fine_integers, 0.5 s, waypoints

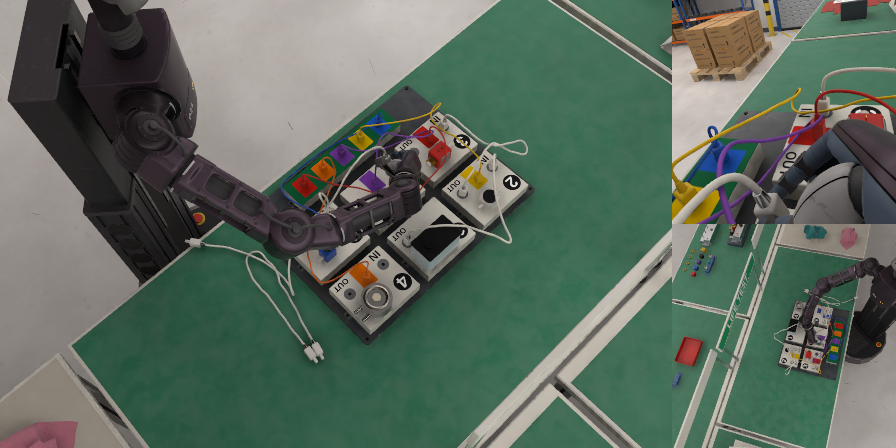R 524 -28 89, -51 54 -66, 78 62 -10, 5, tips 12 25 105, 14 49 106, 5 38 53, -9 36 47, -18 35 42. Base. Camera 449 -870 1486, -3 44 -90, 100 -4 -5
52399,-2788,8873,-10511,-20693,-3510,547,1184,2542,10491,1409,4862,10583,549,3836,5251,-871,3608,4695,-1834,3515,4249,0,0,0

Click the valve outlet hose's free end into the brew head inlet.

52905,-3014,7940,-10597,-20659,-3308,0,1520,4047,10077,1539,3506,10071,549,3840,5246,-906,3551,4667,-1784,3467,4291,2,9,0
